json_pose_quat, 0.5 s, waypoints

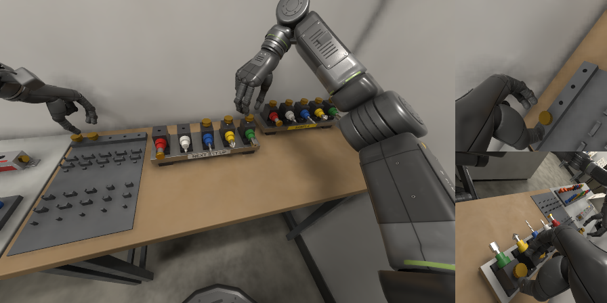R 578 -199 139, 0 0 -100, -45 89 0, 35, tips 15 22 124, 23 72 125, 6 72 125, -10 40 66, -21 39 60. L 665 276 70, 0 0 -100, -93 38 0, 36, tips 15 -22 124, 24 -72 126, 7 -73 125, -10 -40 66, -21 -39 60. Base. Head -15 31. Camera 219 -22 362, 66 -22 -72, -24 -97 7
{"right": {"position": [0.578, -0.199, 0.139], "rotation": [0.000, -0.231, 0.973, 0.002], "gripper": 0.035, "thumb": [0.015, 0.022, 0.124], "index": [0.023, 0.072, 0.125], "middle": [0.006, 0.072, 0.125], "ring": [-0.010, 0.040, 0.066], "little": [-0.021, 0.039, 0.060]}, "left": {"position": [0.665, 0.276, 0.070], "rotation": [0.001, 0.557, -0.830, -0.001], "gripper": 0.036, "thumb": [0.015, -0.022, 0.124], "index": [0.024, -0.072, 0.126], "middle": [0.007, -0.073, 0.125], "ring": [-0.010, -0.040, 0.066], "little": [-0.021, -0.039, 0.060]}, "base": [0.000, 0.000, 0.000], "head": [-0.256, 0.539]}

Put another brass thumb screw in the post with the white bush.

{"right": {"position": [0.578, -0.201, 0.140], "rotation": [-0.001, -0.160, 0.987, 0.002], "thumb": [0.015, 0.021, 0.124], "index": [0.023, 0.071, 0.125], "ring": [-0.009, 0.040, 0.066], "little": [-0.021, 0.039, 0.059]}, "left": {"position": [0.665, 0.274, 0.037], "rotation": [-0.002, 0.561, -0.828, 0.002]}}
